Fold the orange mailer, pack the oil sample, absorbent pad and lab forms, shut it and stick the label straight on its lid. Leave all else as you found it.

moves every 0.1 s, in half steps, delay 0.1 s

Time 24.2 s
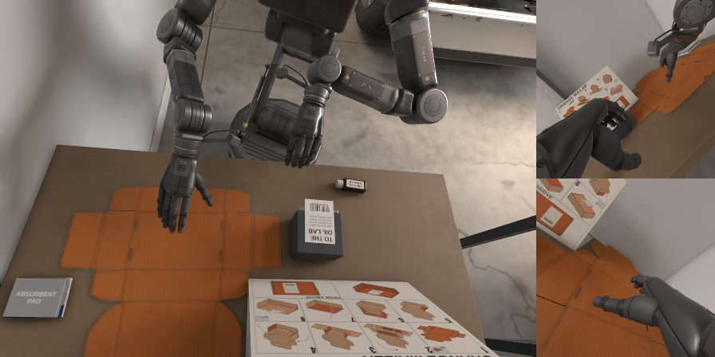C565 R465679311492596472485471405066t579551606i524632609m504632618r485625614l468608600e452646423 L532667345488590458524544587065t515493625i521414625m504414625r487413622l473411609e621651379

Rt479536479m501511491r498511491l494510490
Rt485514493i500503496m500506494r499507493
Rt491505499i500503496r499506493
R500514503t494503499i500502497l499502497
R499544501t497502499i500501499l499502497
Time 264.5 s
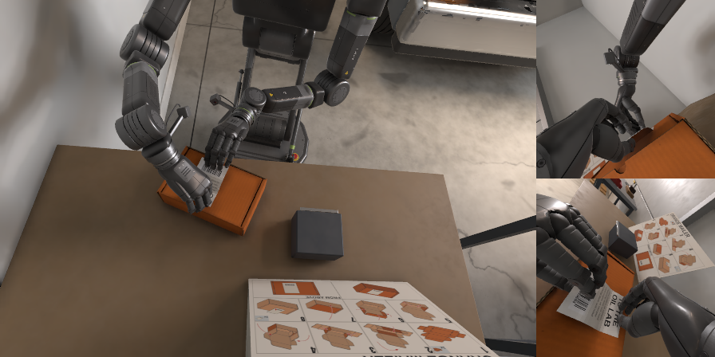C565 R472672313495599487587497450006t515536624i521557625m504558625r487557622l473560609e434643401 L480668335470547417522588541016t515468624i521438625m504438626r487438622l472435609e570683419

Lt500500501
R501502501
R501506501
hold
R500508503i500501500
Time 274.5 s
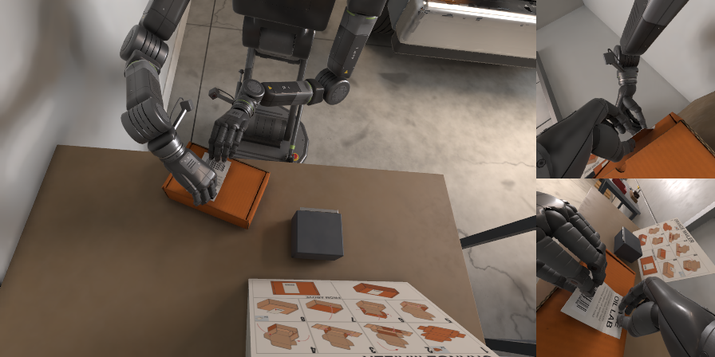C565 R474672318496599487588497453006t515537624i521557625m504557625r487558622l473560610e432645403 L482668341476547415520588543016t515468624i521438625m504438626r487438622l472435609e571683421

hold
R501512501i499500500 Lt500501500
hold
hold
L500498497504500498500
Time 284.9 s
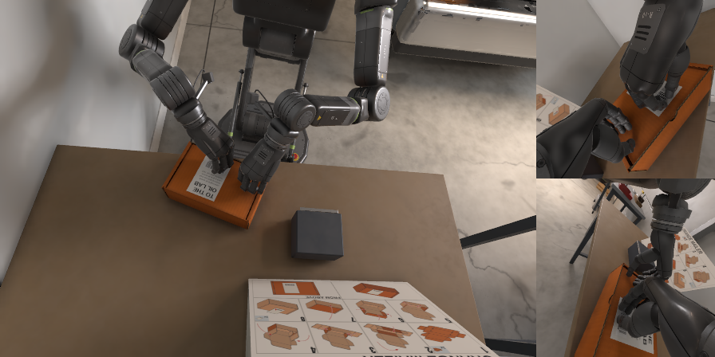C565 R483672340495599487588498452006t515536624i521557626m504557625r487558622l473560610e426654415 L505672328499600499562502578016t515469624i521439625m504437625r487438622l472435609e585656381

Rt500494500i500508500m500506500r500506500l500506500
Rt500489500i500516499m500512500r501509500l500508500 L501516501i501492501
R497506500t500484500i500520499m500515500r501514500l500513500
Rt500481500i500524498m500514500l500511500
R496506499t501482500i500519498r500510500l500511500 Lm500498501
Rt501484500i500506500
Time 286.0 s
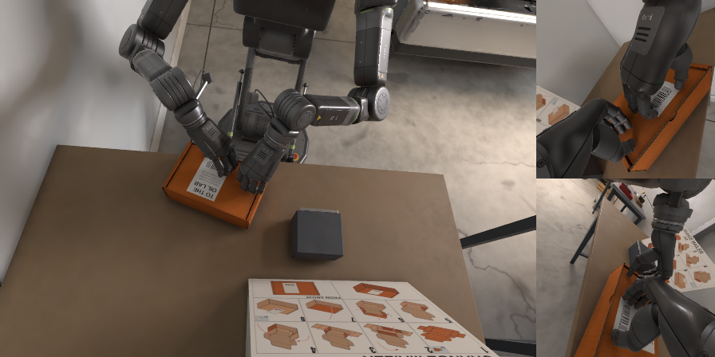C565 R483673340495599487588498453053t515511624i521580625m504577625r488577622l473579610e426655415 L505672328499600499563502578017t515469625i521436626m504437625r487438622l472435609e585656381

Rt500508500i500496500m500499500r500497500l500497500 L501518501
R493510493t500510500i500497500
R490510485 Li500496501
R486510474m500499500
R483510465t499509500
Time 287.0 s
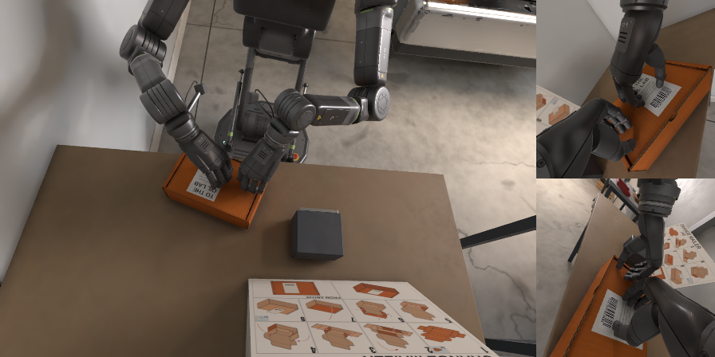C565 R480672330495599488588499453038t518524623i522579625m504574625r488574622l473576610e428651410 L505672328499600499562502578018t515469625i521436626m504437625r487438622l472435609e585656381

R479510458t498498501i499496500
R479510458t498494501i499497500m500501500
R479510458t498492501i499499500m500502500 Li500500501
R479510458t497491501
R479512458t496492501 L503518503
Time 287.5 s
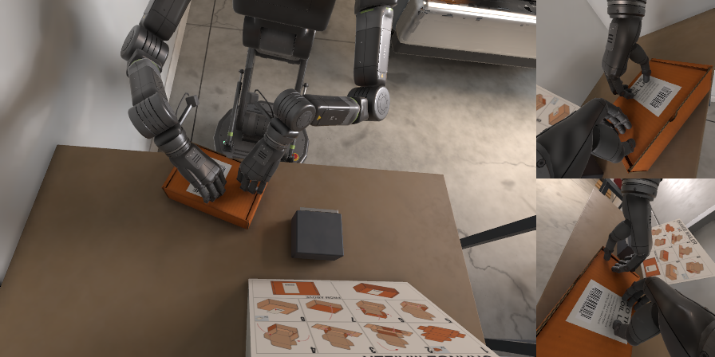C565 R476672321495599488588498453039t519523624i521579625m504575625r488574622l473576610e431647405 L505672328498600499562502578017t515469624i521437625m504437625r487438622l472435609e585656381

R482512467t496493501i499500500m500501500
hold
Rt496498500i500498500 Li500501500
Rt497502500i500497500m500499500
hold
R494508497t498502500 L503514503t500504500i500497500m500496500r500496500l500496500
R494480500t497497500i500501500m500504500r500504500l499504500 L506486503t500509501i500490500m500489500r500490500l500491500
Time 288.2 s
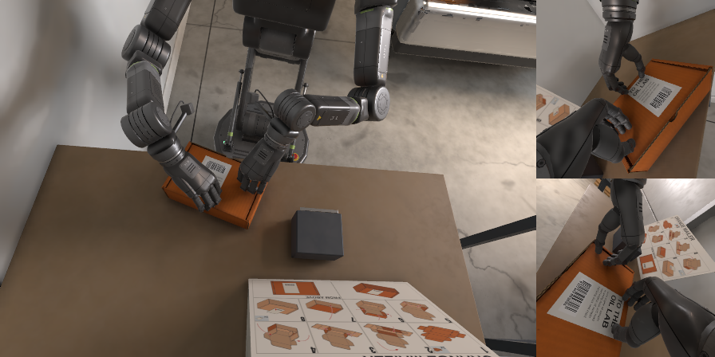C565 R474672316495599487588499453044t518518624i521580626m504576625r488574622l473576610e434644401 L505672328498600499562502578017t515469624i521437626m504438625r487438622l472435609e585656381

R493448507500504500500t497489501i500507500m500511501r500513500l499512500 L513454504t500514501i499482500m500483500r500487500l500488500
R487426532499512499500t499483501i500512500m500516501r500516500l500515499 L536428509t500517500i499479499m500482500r501488500l500484500
R483428563500522500500t500486500i500511500m500513500r500515500 L564426519t500512500i500488500m500489500r500488500
R475442589500530500500l501506498 L584434524i500497500m500496500
R474452596500534500500l500504499 L590442524
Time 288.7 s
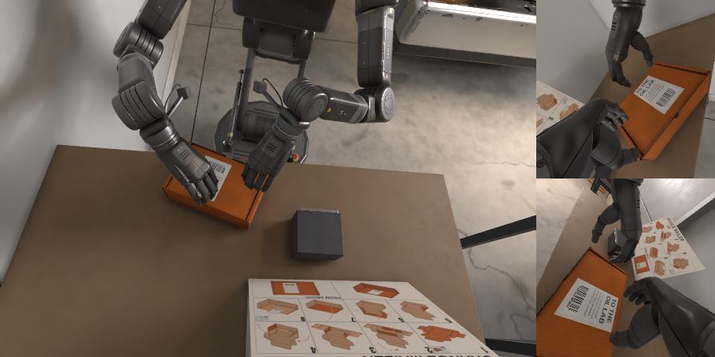C565 R471661321494599488584499446071t515505625i521590626m504590626r488589622l473591609e428643404 L511662329500600500562500578055t515486624i520416625m504418625r488422622l472417610e588652379

R470460595500536500500 L586450519i500502500
R471462593500534500500 L577458517
R473466584501532501500 L553472511
R479472570503526500500 L529484507
R486482544503516500500
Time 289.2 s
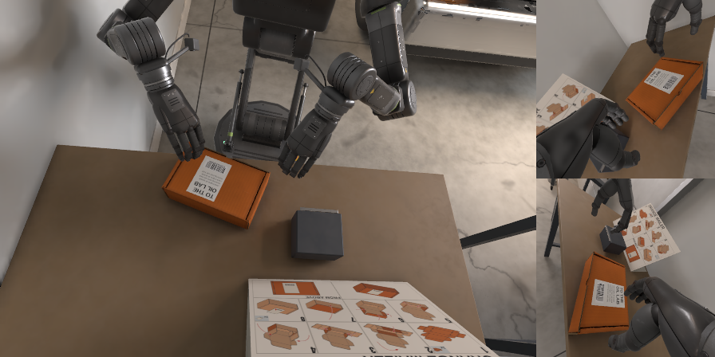C565 R464651344490599489565498424075t515502624i521592626m504592625r488593622l473594607e415646418 L531651334500600500562500578056t515489625i521418626m504418625r487417622l472416609e602649381

hold
hold
R503498500500500500500
R503498503
hold
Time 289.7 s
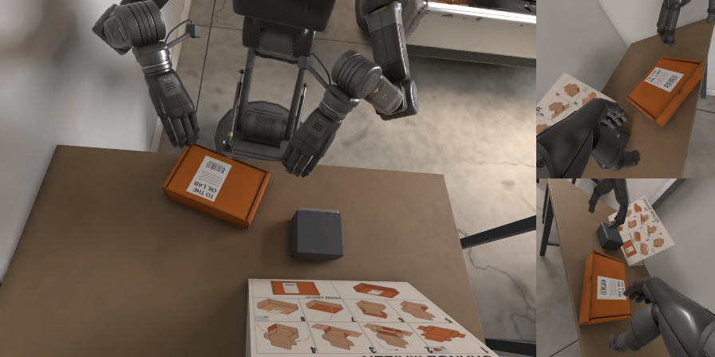C565 R462649349490599491560499420075t515502624i521592626m504592625r488593622l473594607e412645421 L532650334500600500562500578056t515489625i521418626m504418625r487417622l472416609e603649381

hold
hold
hold
hold
hold
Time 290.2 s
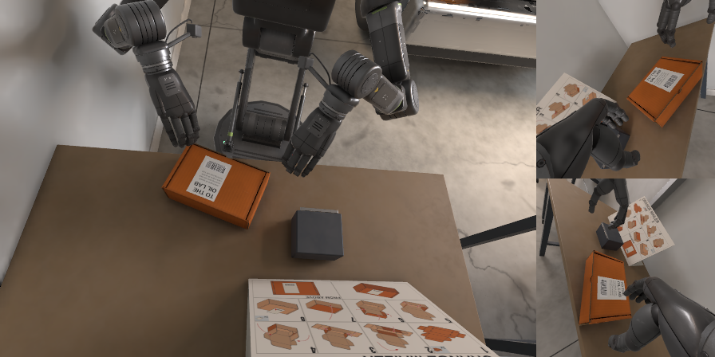C565 R462649349490599491560499420075t515502624i521592626m504592625r488593622l473594607e412645421 L532650334500600500562500578056t515489625i521418626m504418625r487417622l472416609e603649381

hold
hold
hold
hold
hold
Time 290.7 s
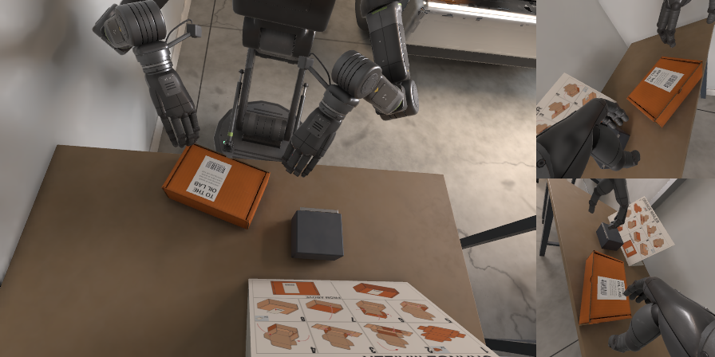C565 R462649349490599491560499420075t515502624i521592626m504592625r488593622l473594607e412645421 L532650334500600500562500578056t515489625i521418626m504418625r487417622l472416609e603649381

done
